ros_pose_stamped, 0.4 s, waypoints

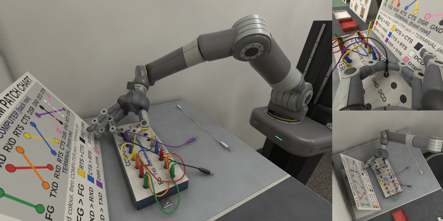R 769 15 889, 43 77 -47, 88 -48 3, 2, tips 0 -16 158, 30 94 177, 0 10 161, -30 95 177. Base. Camera 766 480 1213, -26 -85 -46, -96 29 1
pose: {position: {x: 0.7693, y: 0.0148, z: 0.8894}, orientation: {x: -0.734, y: -0.445, z: -0.447, w: 0.252}}
gripper: {position: 0.0024}
thumb: {thumb_x: 0.0000, thumb_y: -0.0156, thumb_z: 0.1582}
index: {index_x: 0.0303, index_y: 0.0939, index_z: 0.1766}
middle: {middle_x: 0.0000, middle_y: 0.0101, middle_z: 0.1605}
ring: {ring_x: -0.0303, ring_y: 0.0945, ring_z: 0.1767}
base: {forward: 0.0000, left: 0.0000, turn_left: 0.000}

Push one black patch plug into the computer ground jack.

pose: {position: {x: 0.7663, y: 0.0084, z: 0.8880}, orientation: {x: -0.735, y: -0.444, z: -0.447, w: 0.251}}
gripper: {position: 0.0000}
thumb: {thumb_x: 0.0000, thumb_y: -0.0096, thumb_z: 0.1541}
index: {index_x: 0.0303, index_y: 0.0941, index_z: 0.1763}
middle: {middle_x: 0.0000, middle_y: -0.0009, middle_z: 0.1535}
ring: {ring_x: -0.0303, ring_y: 0.0950, ring_z: 0.1760}
